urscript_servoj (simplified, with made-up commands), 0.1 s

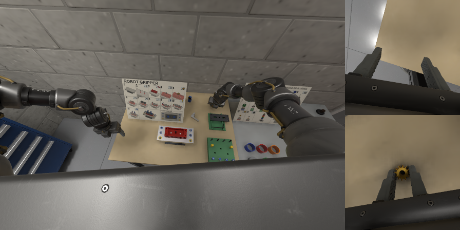R joints 67 24 -122 50 -33 -10 -34, 644 -368 16, 33 -13 -93, -36 -93 0, 26. L joints 86 44 -126 120 -57 -20 -20, 384 308 151, 0 0 -100, 0 -100 0, 76. Torso joints 913. Base. Camera 117 -4 793, 51 -3 -86, -6 -100 0
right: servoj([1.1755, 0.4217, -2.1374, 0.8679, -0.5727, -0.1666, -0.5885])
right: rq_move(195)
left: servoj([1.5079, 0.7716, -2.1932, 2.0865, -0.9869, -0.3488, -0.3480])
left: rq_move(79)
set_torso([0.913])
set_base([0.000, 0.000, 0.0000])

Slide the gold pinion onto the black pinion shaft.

right: servoj([1.1935, 0.4390, -2.1339, 0.9100, -0.5850, -0.1836, -0.5811])
right: rq_move(255)
set_base([0.000, 0.000, -0.0003])
